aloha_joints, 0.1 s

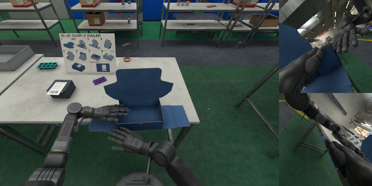R joints -7 13 -38 119 32 -49 -31, 274 69 790, 18 35 -92, 40 83 40, 30, tips 56 104 74, 26 143 97, 4 153 102, -18 144 97, -43 122 84. L joints 17 17 -3 77 93 -91 -83, 411 132 807, -2 -62 -79, -8 78 -61, 29, tips 55 -105 73, 27 -143 97, 4 -153 102, -17 -142 101, -40 -121 88. Torso joints 314. Base. Head 0 46. Camera 79 0 1405, 68 0 -73, 0 -100 0
[0.304, 0.304, -0.044, 1.342, 1.615, -1.583, -1.454, 0.30, 0.055, -0.105, 0.073, 0.027, -0.143, 0.097, 0.004, -0.153, 0.102, -0.017, -0.142, 0.101, -0.040, -0.121, 0.088, -0.117, 0.234, -0.662, 2.072, 0.565, -0.856, -0.536, 0.31, 0.056, 0.104, 0.074, 0.026, 0.143, 0.097, 0.004, 0.153, 0.102, -0.018, 0.144, 0.097, -0.043, 0.122, 0.084, 0.314, 0.000, 0.000, 0.000, 0.001, 0.802]

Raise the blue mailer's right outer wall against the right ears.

[0.310, 0.302, -0.059, 1.310, 1.589, -1.577, -1.440, 0.31, 0.056, -0.104, 0.074, 0.027, -0.143, 0.097, 0.004, -0.152, 0.102, -0.017, -0.145, 0.097, -0.042, -0.109, 0.097, -0.113, 0.232, -0.659, 2.067, 0.570, -0.857, -0.533, 0.30, 0.056, 0.104, 0.074, 0.026, 0.143, 0.097, 0.004, 0.153, 0.102, -0.018, 0.145, 0.098, -0.046, 0.122, 0.084, 0.314, 0.000, 0.000, 0.000, 0.003, 0.801]
